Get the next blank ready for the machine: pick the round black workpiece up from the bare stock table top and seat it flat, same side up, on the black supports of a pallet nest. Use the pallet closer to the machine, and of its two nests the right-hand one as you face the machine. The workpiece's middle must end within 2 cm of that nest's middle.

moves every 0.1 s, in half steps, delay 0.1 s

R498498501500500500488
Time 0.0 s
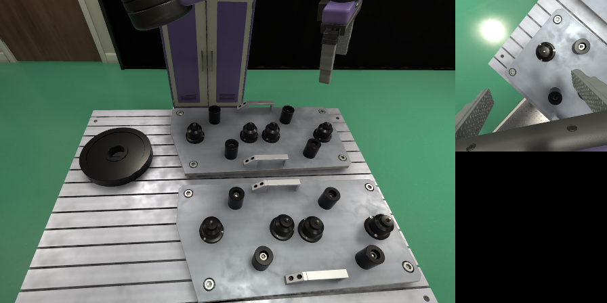C552 R569580380523597500448512415110e474534356

R491500495
R481502486
R465504469497502497500
R450508450493506494500
R437512436488512492500
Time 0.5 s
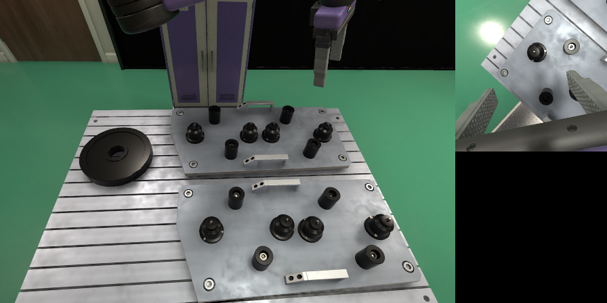C552 R562581373525597497447511416098e464538358

R433514427481518491500e408522529
R431514421476520491500e407516536
R428512420473520492500
R428512420471520493500
R428512424472522495500
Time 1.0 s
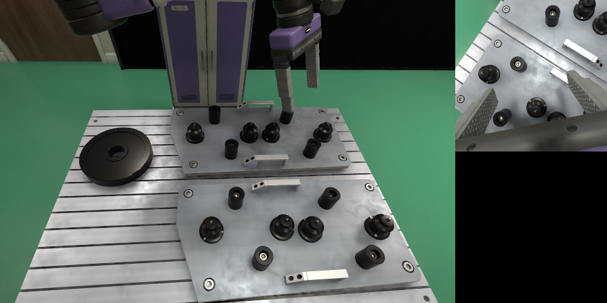C552 R543586351530591471433499426098e439545368

R428510429470522496500
R427510432469520498500
R425510437470520500500
R425510443470522500500
R423510448470522500500
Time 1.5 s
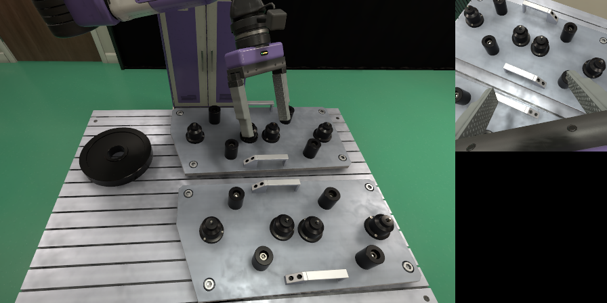C552 R520590331522576439418480446098e423552381

R418510453470522502500
R411512460478522505500
R403516468491522504500
R401518478506522504500
R404520489519522505500
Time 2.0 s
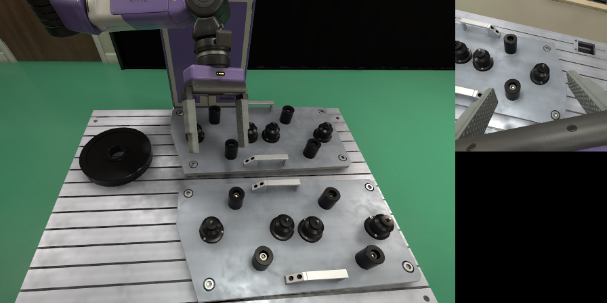C552 R497594322507570429411473464098e411557395

R406520499528520505500
R409520507532518504500
R411518515533518501500
R409520522532518499500
R406518525532518499500
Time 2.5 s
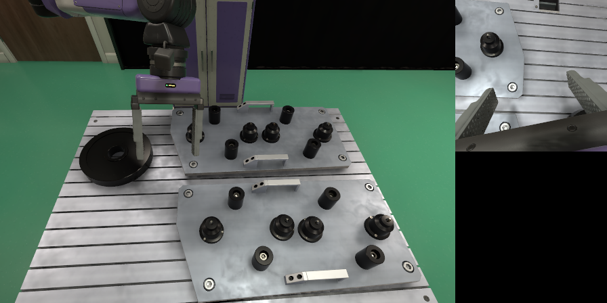C552 R471600325495587451406480474098e404552405

R404518531532518499500
R407518536531518497500
R406520541531518495500
R408520544530518494500
R409524546531518491500
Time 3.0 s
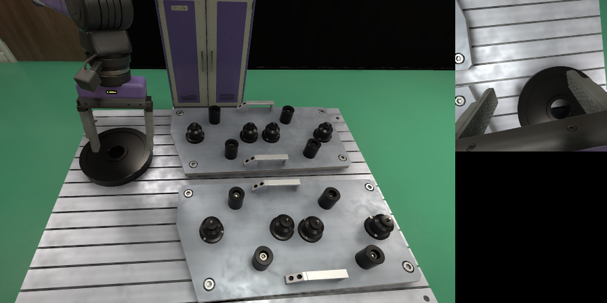C552 R445606335494598480401491486098e399550416

R411530547528514490500
R415534546525510491500
R428538540517506495500
R444542533510504498500e491514534
R464538527
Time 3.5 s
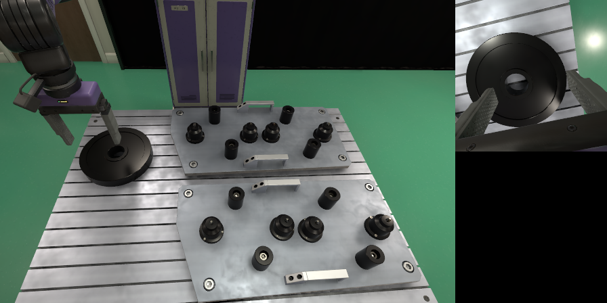C552 R424617346500600500400500493098e396555426

R481528517
R495516509
hold
R501498502
hold
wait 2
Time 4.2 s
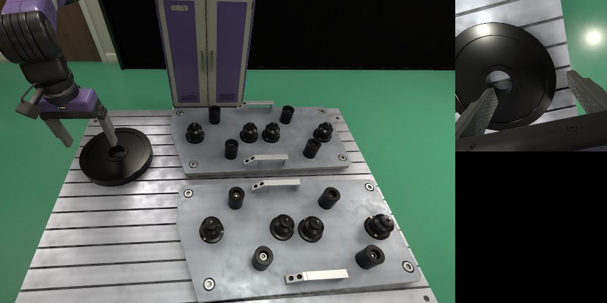C552 R421621348500600500400500494098e395557429

hold
R503496501
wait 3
R499504498
R496514495
R495530493
R497542493
R498542496
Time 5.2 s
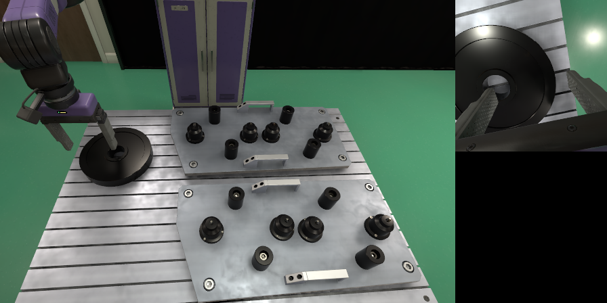C552 R420626347500600500400500494098e396561428

R500536500
R501526502
R501514502
R503506501
hold
